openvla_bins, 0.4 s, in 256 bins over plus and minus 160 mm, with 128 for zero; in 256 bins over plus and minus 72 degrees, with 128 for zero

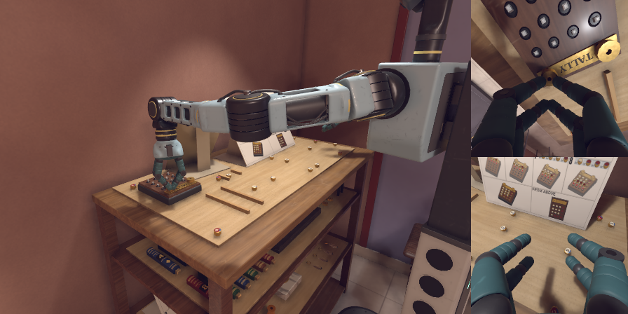R 392 -145 1242, -76 49 43, 30 -31 90, 48, tips 19 -32 131, 19 32 131, -19 32 131, -19 -31 131. L -191 80 820, 5 98 20, 93 -12 35, 8, tips 18 11 131, 19 -12 132, -19 -7 130, -19 3 129. Base. Camera 418, 0 -95 -33

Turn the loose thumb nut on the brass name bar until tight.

128 128 128 128 128 128 110 128 128 128 128 128 128 128 128 128 128 128 128 128 128 128 128 130 129 0 128 128 128 128 128 128 128 128 128 128 128 128 128 128 128
